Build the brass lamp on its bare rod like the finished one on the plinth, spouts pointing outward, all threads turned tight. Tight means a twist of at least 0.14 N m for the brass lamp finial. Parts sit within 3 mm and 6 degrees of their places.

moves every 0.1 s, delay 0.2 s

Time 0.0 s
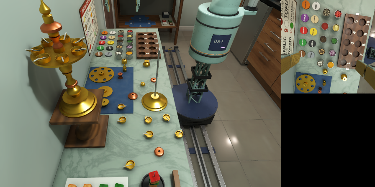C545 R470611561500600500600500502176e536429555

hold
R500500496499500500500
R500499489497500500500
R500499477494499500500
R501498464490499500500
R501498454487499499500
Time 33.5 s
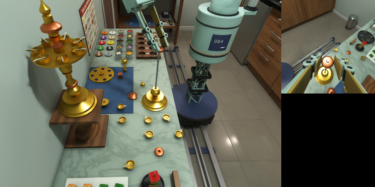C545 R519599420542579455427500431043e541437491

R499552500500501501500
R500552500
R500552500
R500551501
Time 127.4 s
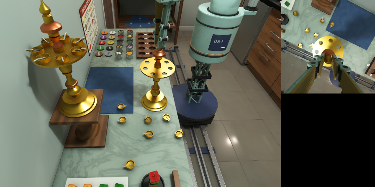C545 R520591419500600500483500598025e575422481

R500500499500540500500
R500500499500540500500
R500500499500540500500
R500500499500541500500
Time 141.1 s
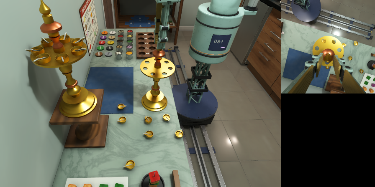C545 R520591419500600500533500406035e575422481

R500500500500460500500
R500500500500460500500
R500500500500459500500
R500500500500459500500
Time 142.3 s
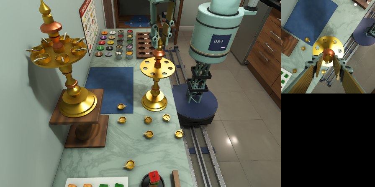C545 R520591419500600500585500552035e575422481

R500500500500460500500
R500500500500460500500
R500500500500460500500
R500500500500460500500
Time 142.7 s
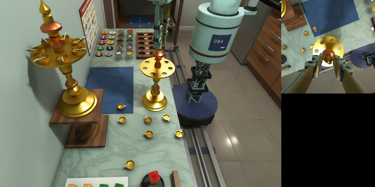C545 R520591419500600500532500595035e575423481

R500500500500460500465
R500500501500460500500
R500500501500460500500
R500500500500470500500
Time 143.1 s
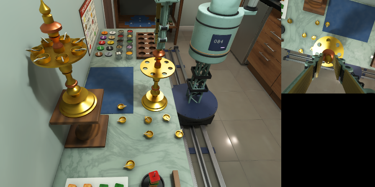C545 R520591419500600500472500596035e575423480

R500500500500501500500
R500500500500529500500
R500500500500540500500
R500500500500541500500
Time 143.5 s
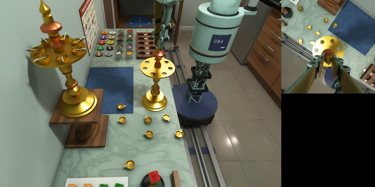C545 R520591419500600500467500594025e575423481

R500500500500540500500
R500500500500540500500
R500500499500540500500
R500500499500540500500
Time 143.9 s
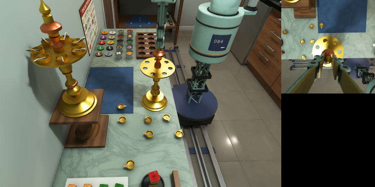C545 R520591419500600500528500596025e575423481

R500500499500540500500
R500500499500541500500
R500499499500541500500
R500499499500540500500
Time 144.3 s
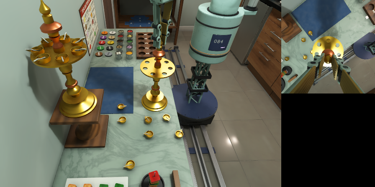C545 R520591419500600500574500568025e575423481

R500499499500540500500
R500499499500540500500
R499499499500540500500
R499499499500540500500
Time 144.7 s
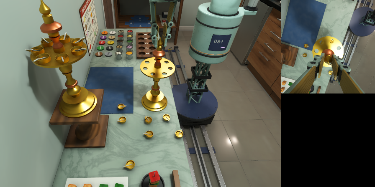C545 R520591419500600500599500512025e575422481

R499499499500540500500
R499499498500540500500
R499499499500541501500
R499499499499540501500
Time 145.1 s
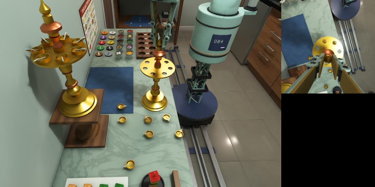C545 R520591419500600500584500446025e575423481

R499499499499540501500
R499499499500540500500
R499499499500540500500
R498499499500540500500
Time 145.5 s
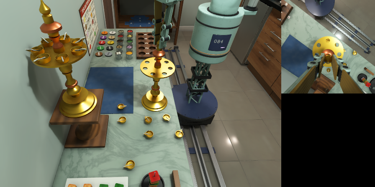C545 R520592419500600500544500410025e575422481

R498499499500541500500
R498499499500541500500
R499499499500540501500
R499499500500540501500
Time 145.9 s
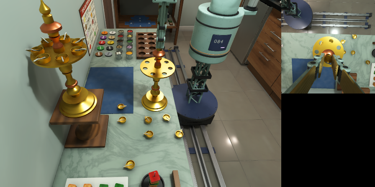C545 R520592419501600500476500403025e575423481

R499499500500540500500
R498499500500540500500
R499499500500540500500
R499499500500541500500
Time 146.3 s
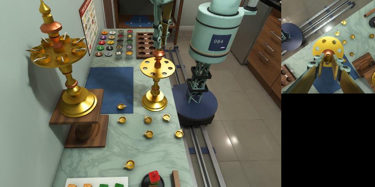C545 R520592419500600500430500429025e575422480

R499499500500541500500
R499499500500540500500
R499499500500540500500
R499499500500540500500
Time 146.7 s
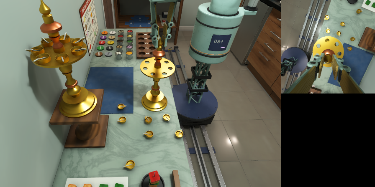C545 R520592419500600500400500491025e575423480

R499499500500539500510
R499499500500530500500
R500499500500516500500
R500499500500506500500
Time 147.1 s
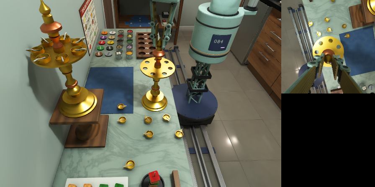C545 R520592419500600500410500544028e575423481

hold
hold
hold
hold
R500500500500482500500
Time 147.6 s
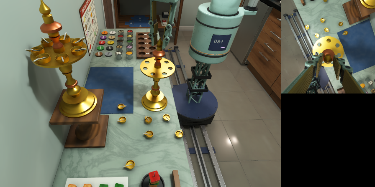C545 R520591419500600500413500549035e575422481

R500500500500465500500
R500500500500459500500
R500500500500459500500
R500500500500459500500
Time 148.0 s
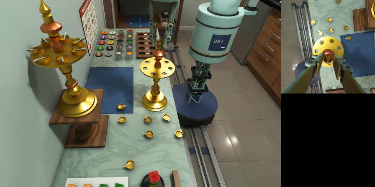C545 R520591419500600500400500509035e575423481

R500500500500460500500
R500500500500461500500
R500500500500461500500
R500500500500461500500
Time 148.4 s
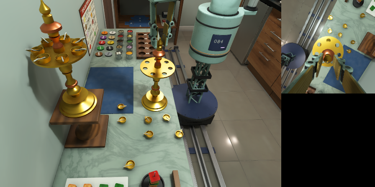C545 R520591419500600500413500450035e575423481

R500500500500461500500
R500500500500461500500
R500500500500460500500
R500500500500460500500
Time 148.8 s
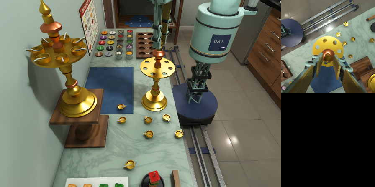C545 R520591419500600500457500410035e575422481

R500500500500461500500
R500500501500461500500
R500500500500461500500
R500500500500461500500
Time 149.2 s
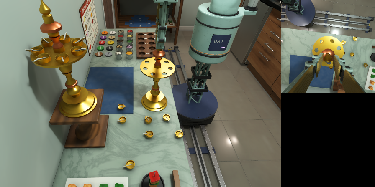C545 R520591419500600500516500401035e575422481

R500500500500461500500
R500500500500461500500
R500500500500461500500
R500500500500461500500
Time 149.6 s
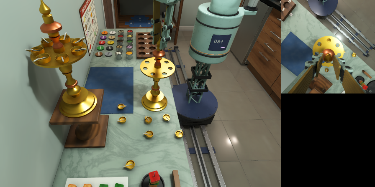C545 R520591419500600500569500428035e575422481

R500500500500461500500
R500500500500461500500
R500500500500461500500
R500500500500461500500
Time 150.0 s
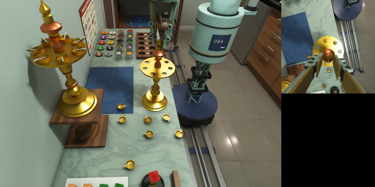C545 R520591419500600500598500479035e575422481

R500500500500460500500
R500500500500461500500
R500500500500461500500
R500500500500461500500
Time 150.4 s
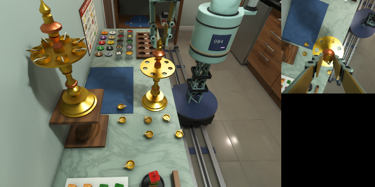C545 R520591419500600500592500539035e575423481

R500500500500460500500
R500500500500460500500
R500500500500460500465
R500500500500459500500
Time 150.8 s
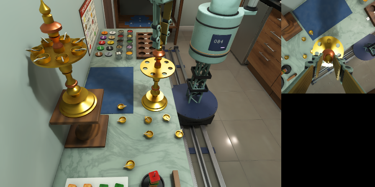C545 R520591419500600500554500584035e575423481

R500500500500459500500
R500500499500472500500
R500500500500504500500
R500500500499530500500
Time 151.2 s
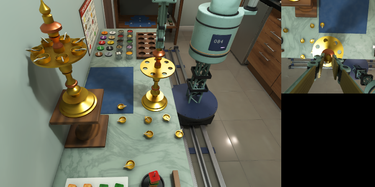C545 R520591419500600501501499600025e575423480

R499500500500539500500
R500499499500540500500
R500499499500540500500
R500499499500540500500
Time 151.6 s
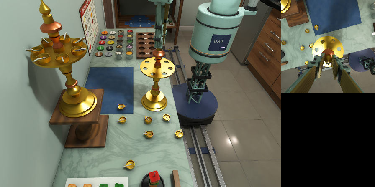C545 R520591419500600500551500586025e575423481

R499499499500539500500
R499499499500539500500
R499499499500540500500
R500499499500539500500
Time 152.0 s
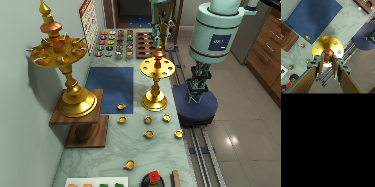C545 R520591419501600500587499549025e575423481

R499499499500539500500
R499499499500540500500
R499499499500540501500
R499499499500539501500
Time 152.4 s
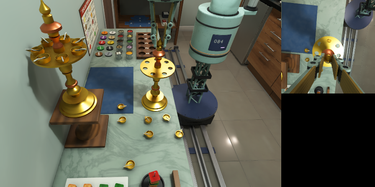C545 R520592419501600500599500483025e575423481

R499499499499539500500
R499499499499540500500
R499499499500539501500
R499499499500539500500
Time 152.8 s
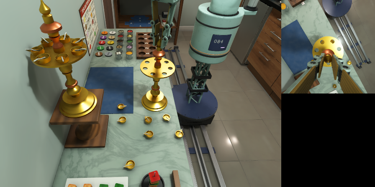C545 R520592419500600500571500430025e575422481

R499499499500540500500
R499499499500539500500
R499499499500539501500
R499499499500540501500
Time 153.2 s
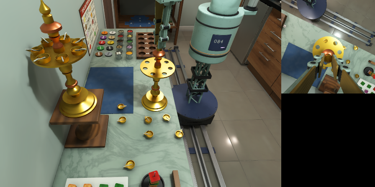C545 R520592419500600500519500402025e575423481

R499499499500540500500
R499499500500539500500
R499499500500539500500
R499499500500539500500
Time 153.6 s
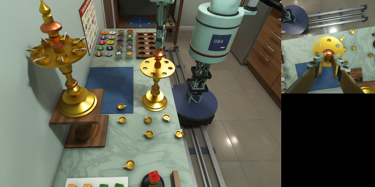C545 R520592419500600500460500408025e575422481

R499499500500540500500
R499499500500540500500
R500499499500540500500
R500499499500540501500
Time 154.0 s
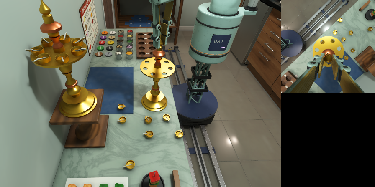C545 R520592419500600500419500441026e575423481

R499499499500541501500
R499499499500540500500
R499499500500540500500
R499499500500532500500
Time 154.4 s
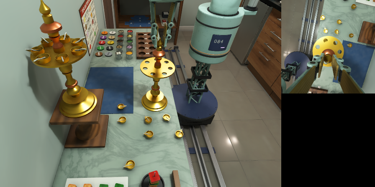C545 R520592419500600501400500504026e575423480

R500499500499516501500
hold
hold
hold
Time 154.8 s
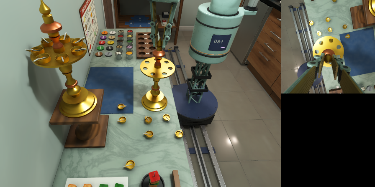C545 R520591419500600500405500532025e575423480

hold
R499499500500511500500
R499499500501520500500
R500499500500516500500
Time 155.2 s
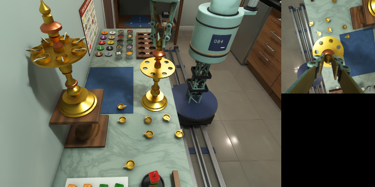C545 R520591419500600500407500538026e575422481

hold
hold
R500499500500501500514
hold
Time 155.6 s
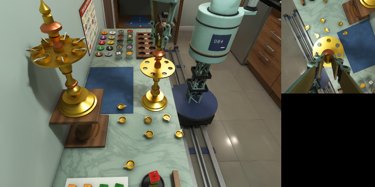C545 R520591419500600500413500550025e575422481

hold
hold
R500499500
R499493500
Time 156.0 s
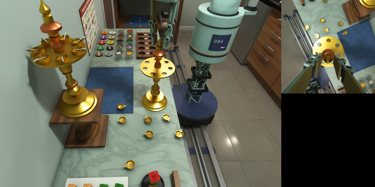C545 R520591419500600500414500551039e575422481

R499485498500498500500
R497482493500495500500
R494485488500492500500
R488495483501488500500
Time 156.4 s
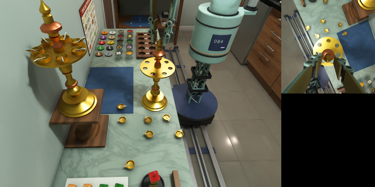C545 R519587418500600500413500549039e576421482

R485504480500485500517
R482514480500483500500
R480519484499481500500
R480524489499481500500
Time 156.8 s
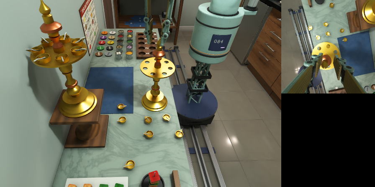C545 R513586410500600501404500528039e572425477

R479527492499481501500
R478528493499481501500
R478528495499481501500
R478528495499481501500
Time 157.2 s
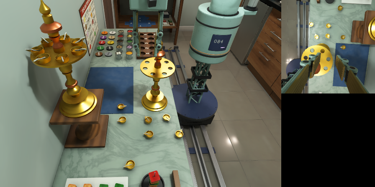C545 R504598406501600501400501498056e563434470

R480528495499481501500
R480529495499481501500
R480530496499482502500
R480530496499482502500
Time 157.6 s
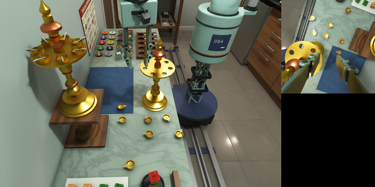C545 R496608404501600501404502473056e556441465

R482530497499481501500
R484532499499481501500
R485533500499481501500
R487534500499482502500
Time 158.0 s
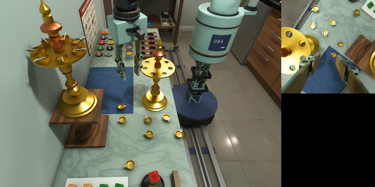C545 R487623402501600501417501444056e545454459

R489536501499482502500
R491536502499481501500
R491537503499481501500
R491537503500482501500
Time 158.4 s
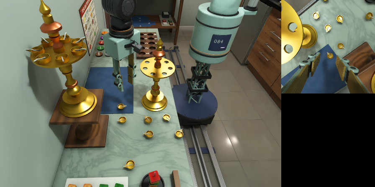C545 R482637403501600500434501425056e539462456

R492536503500482501500
R493536503499482501500
R493536503499484501500
R495528502499489501500
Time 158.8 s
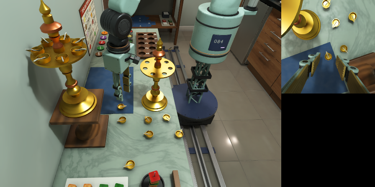C545 R478655404501600501462501408056e530476451

R497520500499494501500
R500509501
R500503500
hold
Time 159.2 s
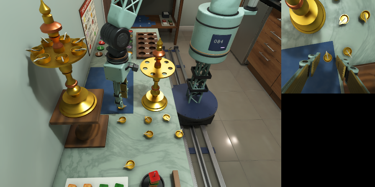C545 R476665405500600500472500404056e526483450

hold
R500505500500499500500
R500510500500498500500
R500518500500497500500
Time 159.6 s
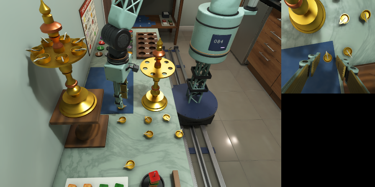C545 R476665405500600500473500404056e526484449

R500522501500497500500
R500520501
R500513500500500501460
R500507500500500501460
